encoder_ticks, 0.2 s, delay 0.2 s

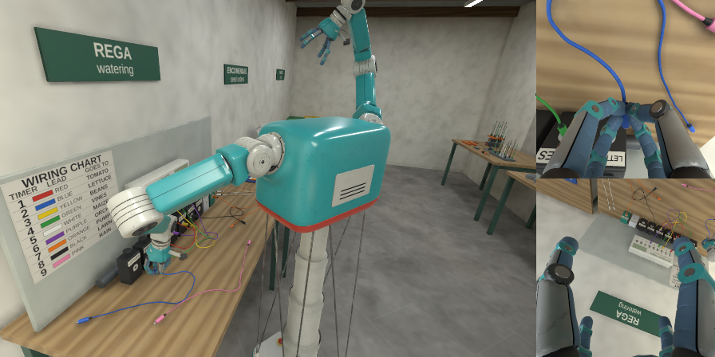R joints 132 64 -41 91 114 -116 -26, 285 -183 876, 57 28 -77, -26 95 15, 126, tips 0 -73 123, 72 0 123, 0 72 123, -72 0 123. L joints 0 76 -43 109 42 -54 41, 284 504 92, 18 15 -97, -98 5 -17, 7, tips 0 7 120, 8 0 121, 0 -13 124, -13 0 124. Torso joints 666. Base. Camera -561 677 777, 73 -58 -36, -60 -80 5
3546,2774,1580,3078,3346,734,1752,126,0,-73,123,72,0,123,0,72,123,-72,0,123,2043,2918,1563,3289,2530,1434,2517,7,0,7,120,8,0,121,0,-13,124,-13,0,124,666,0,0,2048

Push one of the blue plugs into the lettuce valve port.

3546,2773,1579,3077,3346,733,1752,126,0,-73,123,72,0,123,0,72,123,-72,0,123,2159,2833,1524,3106,2602,1452,2363,0,0,-8,110,-16,0,103,0,18,101,18,0,101,665,0,0,2048
